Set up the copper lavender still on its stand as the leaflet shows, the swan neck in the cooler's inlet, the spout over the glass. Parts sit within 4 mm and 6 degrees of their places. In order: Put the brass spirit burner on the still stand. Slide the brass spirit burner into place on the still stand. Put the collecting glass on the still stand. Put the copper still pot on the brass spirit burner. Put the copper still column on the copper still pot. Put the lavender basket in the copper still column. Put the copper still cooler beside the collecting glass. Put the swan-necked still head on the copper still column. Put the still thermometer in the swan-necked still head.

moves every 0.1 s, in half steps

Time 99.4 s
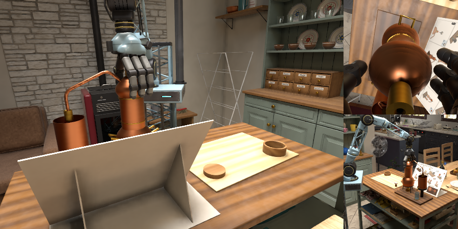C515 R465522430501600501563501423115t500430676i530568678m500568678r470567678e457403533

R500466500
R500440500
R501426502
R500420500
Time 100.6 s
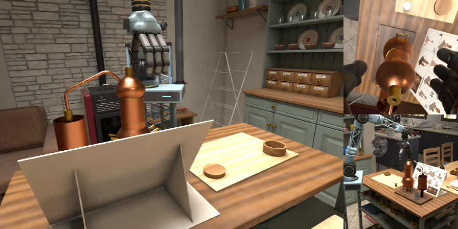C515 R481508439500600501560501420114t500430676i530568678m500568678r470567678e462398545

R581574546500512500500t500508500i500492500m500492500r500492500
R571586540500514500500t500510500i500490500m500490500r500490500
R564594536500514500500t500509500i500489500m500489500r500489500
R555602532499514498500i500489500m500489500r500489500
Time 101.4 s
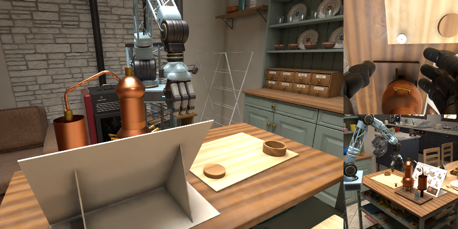C515 R505550453499600501542501409073t500446676i530544678m500543678r470543678e470404532

R517618510498512499500t500510500i500495500m500495500r500495500
R510608507498508499500t500511500i500496500m500496500r500496500
R505590505498506499500t500502500i500499500m500499500r500499500
R502568501t500504499i500495499m500496499r500495499
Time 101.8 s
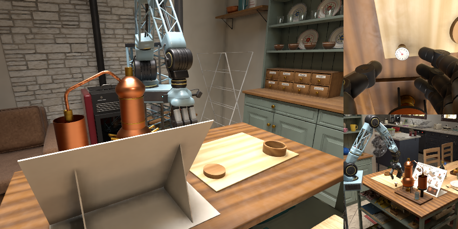C515 R508573454500600501536501407057t500456676i530537678m500537678r470537678e476412518

R502544501t500501500i500499500m500499500r500499500
R500520500t500505500
hold
Rt500501500
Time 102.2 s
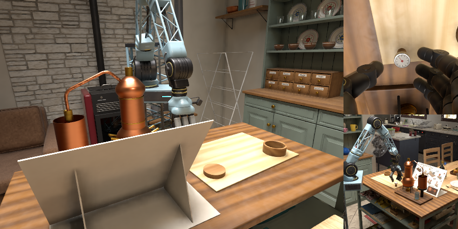C515 R508579454500600500536500407053t500459676i530535678m500536678r470535678e478414514

Rt500506499i500496499m500496499r500496499
R500502500t500501500i500500499m500499500r500500499
R500514500t500502500i500499500m500499500r500499500
R500526500i500502501m500502501r500502501
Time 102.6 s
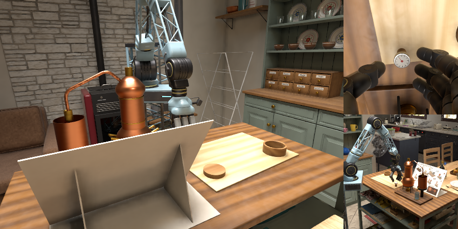C515 R508579454500600500536500407049t500462675i530534678m500534678r470534678e478415513

R499534498
R500536500i500498500m500498500r500498500
R500530500i500499500m500499500r500499500
R501522502t500503499i500498499m500498499r500498499
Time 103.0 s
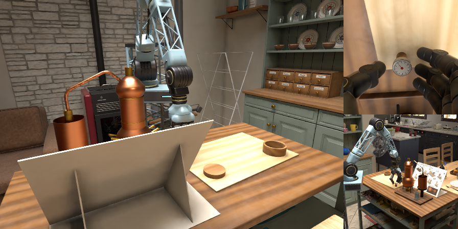C515 R508587454500600500536500407048t500462675i530534678m500534678r470534678e480419508

R500510500t500501501i500498500m500498500r500498500
R500502500t500499501i500499500m500499500r500499500
Rt500502500i500498500m500498500r500498500
Rt500501500
Rt500505500i500495500m500495500r500495500
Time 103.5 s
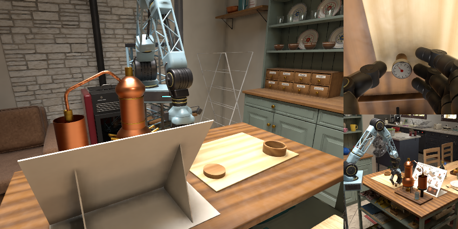C515 R508588454500600500536500407044t500464676i530532678m500532678r470532678e480419507

Rt500508500i500493500m500493500r500493500
Rt500510500i500490500m500490500r500490500
Rt500511500i500495500m500495500r500495500
Rt500505500i500495500m500501500r500495500
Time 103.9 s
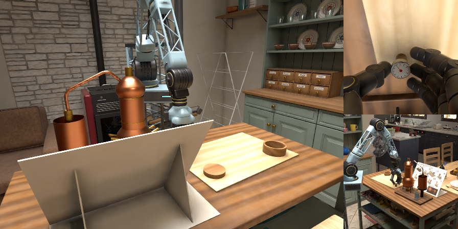C515 R508588454500600500536500407030t500473676i530523678m500526679r470523678e480419507

Rt500501499i500499500m500497499r500500499
Rt500502498i500499499m500494498r500499499
Rt500505498i500498499m500492498r500498499
Rt500506498
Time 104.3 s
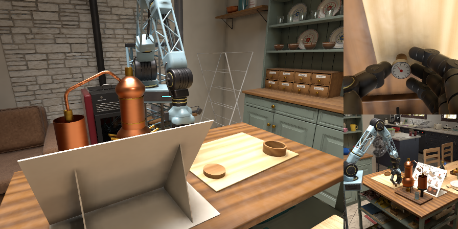C515 R508588454500600500536500407029t500473675i530521677m500526678r470521677e480419507

R500494500r500498500
R500482500
R500464500t500506499i500499500m500492498r500499500
R500448500
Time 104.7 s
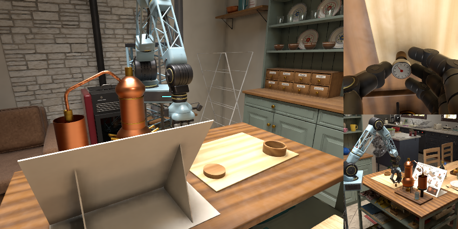C515 R508584454500600500536500407029t500474675i530520677m500526678r470520677e479417510

R500444500i500499500r500499500
R500452500
R498470501
hold
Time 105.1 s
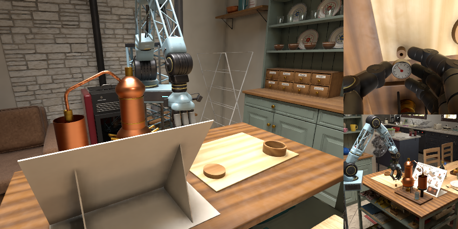C515 R508574454500600499536499407029t500474676i530519677m500526678r470519677e477412516

R500498500
hold
hold
R496484493
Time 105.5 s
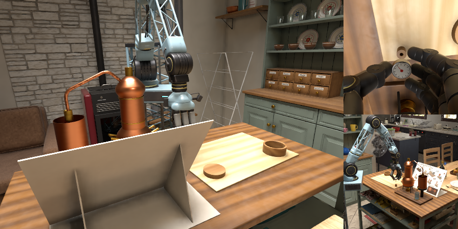C515 R508574454500600500536500407029t500474676i530519677m500526678r470519677e477412516

R492466486
R486442479500502500500
R480424472
R476406465
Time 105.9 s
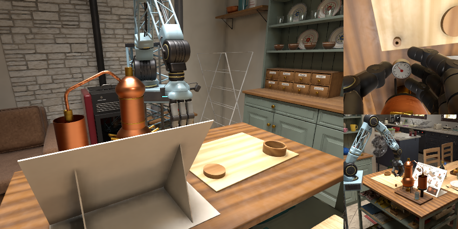C515 R505561449500600499535499406029t500474676i530519677m500526678r470519677e473409522

R472394460
R470388459501502502500
R468390461
R466390462
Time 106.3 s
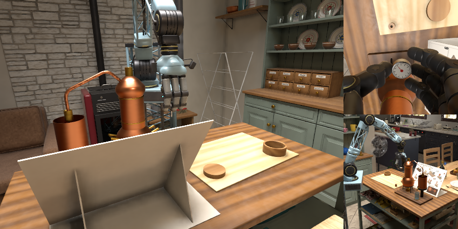C515 R499540441500600499534500406029t500474676i530519677m500527679r470519677e468404531

R465390462t500506498i500499500m500490498r500499500
R461390465501502502500
R460390468
R455390471
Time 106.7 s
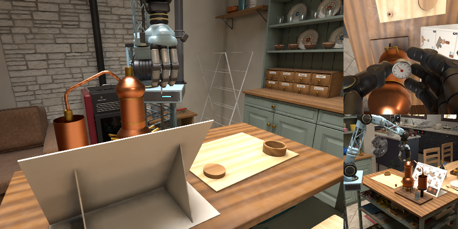C515 R490514433499600499533500406029t500475676i530518677m500526679r470518677e465401538

R447392475500502500500
R439398484
R433404492499502502500
R431418499
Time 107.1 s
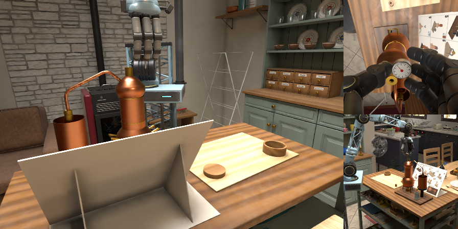C515 R479494430499600499532499405029t500475676i530518677m500526679r470518677e462399543

R434436502
R444462501
R455486502
R473508501
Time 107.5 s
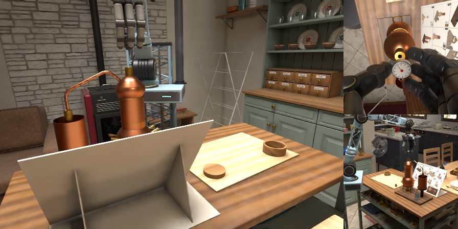C515 R466485431498600498532499405029t500475676i530518677m500526679r470518677e460398546

R485520500
R494518500
hold
hold
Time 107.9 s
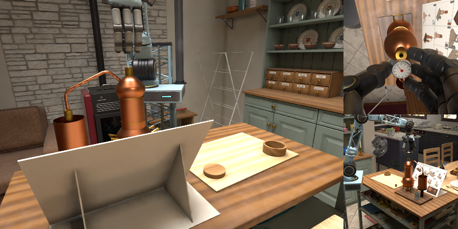C515 R465488431498600499532499405029t500475676i530518677m500526679r470518677e460398546

hold
R498510501499500498500
R498522501498500494500
R498524501
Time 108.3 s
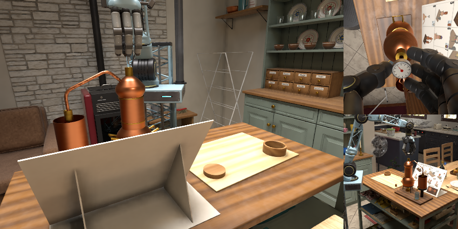C515 R465491431501600498532498405029t500475676i530518677m500526679r470518677e459398546

R498522501
R500520500
R500520500
R500520500
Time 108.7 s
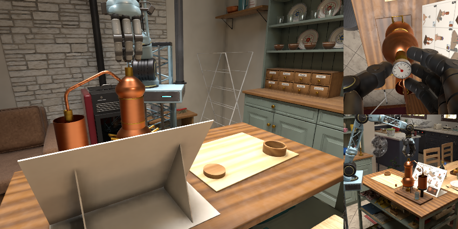C515 R465496431501600498532498405029t500475676i530518677m500526679r470518677e459399545

R500520500
R500520500
R500518500
hold
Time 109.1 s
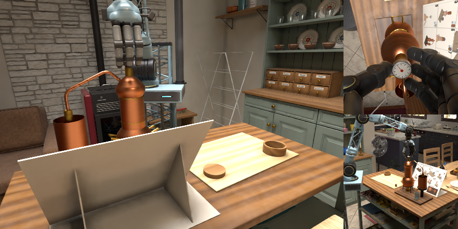C515 R465500431501600498532498405029t500475675i530518677m500526679r470518677e459399544

hold
hold
Rt500504499m500492498
Rt500501500m500497499
Rt500499500m500501500
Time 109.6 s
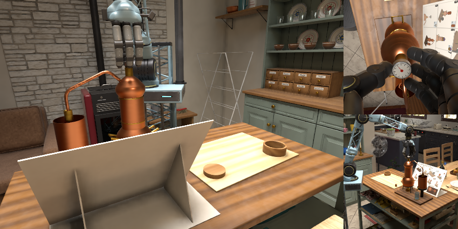C515 R465500431501600498532498405029t500474676i530518677m500527679r470518677e459399544

Ri500501500r500501500
Rt500499500i500502500m500501500r500502500
Rt500499500m500501500
Rt500497500i500504500m500503500r500504500
Rt500492500i500509501m500505500r500509501
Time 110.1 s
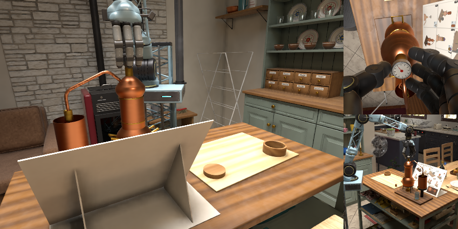C515 R465500431501600498532498405035t500471676i530522677m500530679r470521677e459399544

Rt500491500i500512501m500506499r500512501
Rt500494500m500503499r500510501
Ri500506500
Rr500503500
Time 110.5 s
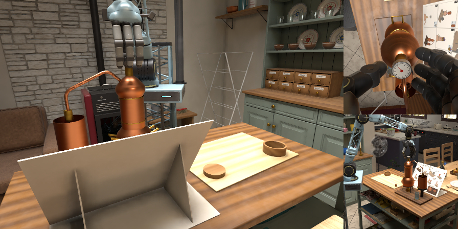C515 R465500431501600498532498405046t500464676i530533678m500534678r470532678e459399544

hold
hold
R499486502
R500470506
R500452521
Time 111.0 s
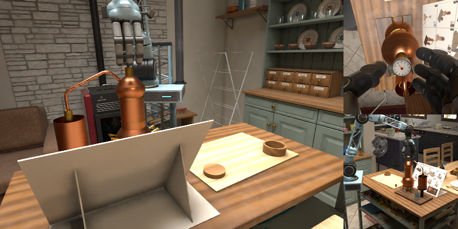C515 R465497431501600498532498405046t500464676i530533678m500534678r470533678e459398545

R500444537t500499500i500502500m500502500r500502500
R499446565t500495500i500505500m500505500r500506500
R497454586500500500500t500492500i500509500m500508500r500509500
R497468592t500489500i500511500m500510500r500510500
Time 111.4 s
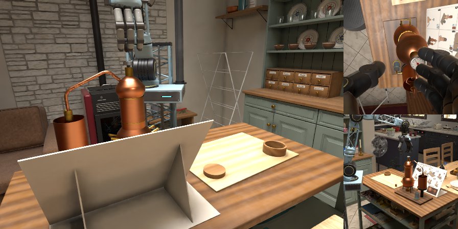C515 R465486443501600497532497405054t500461676i530538678m500538678r470538678e460395559

R498482584t500488500i500511500m500511500r500511500
R500492560t500488500i500511500m500511500r500511500
R499496540t500488500i500511500m500512500r500512500
R498500521t500488500i500512500m500512500r500512500
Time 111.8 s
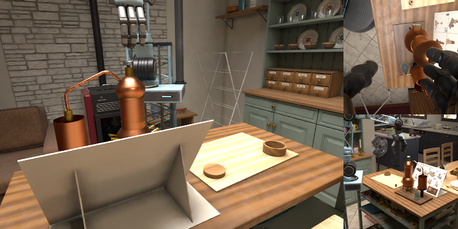C515 R464483457501600497532497405081t500447676i530551678m500552678r470552678e461393574

Rt500488500i500512500m500512500r500511500
Rt500489500i500510500m500510500r500510500
hold
hold
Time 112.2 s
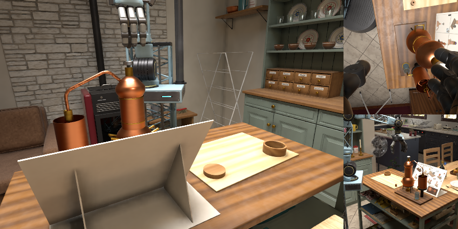C515 R464483458501600498532497405105t500436676i530563678m500564679r470563678e461393574

hold
Ri500501500
hold
hold
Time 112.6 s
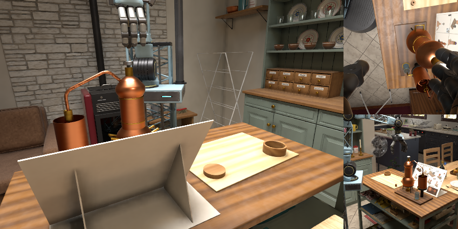C515 R464483458501600498532498405108t500433676i530565678m500565679r470565678e461393574

hold
hold
hold
hold
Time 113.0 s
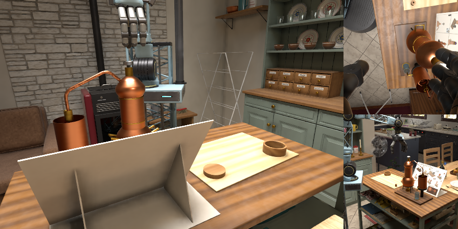C515 R464483458501600498532498405109t500433676i530565678m500565679r470565678e461393574

done
